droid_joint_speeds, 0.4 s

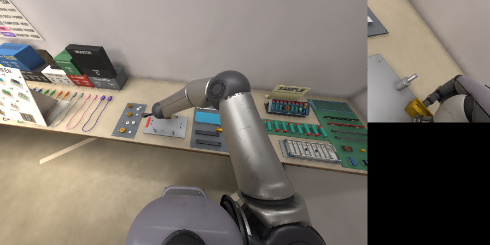R joints 114 -11 41 87 76 47 -66, 519 113 30, 0 0 -100, 100 -9 0, 7, tips 13 25 104, 13 52 106, 5 38 52, -8 36 47. Torso joints 765. Base. Head 2 58. Camera 120 2 599, 53 2 -85, 4 -100 0

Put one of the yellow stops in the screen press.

[0.13, 0.06, 0.07, 0.08, 0.11, 0.06, -0.06, 0.79, 0.000, -0.023, 0.000, -0.002, 0.025, 0.000, 0.000, 0.000, 0.005, 0.000, -0.001, 0.006, 0.000, 0.000, 0.000, 0.000, 0.00, 0.00]
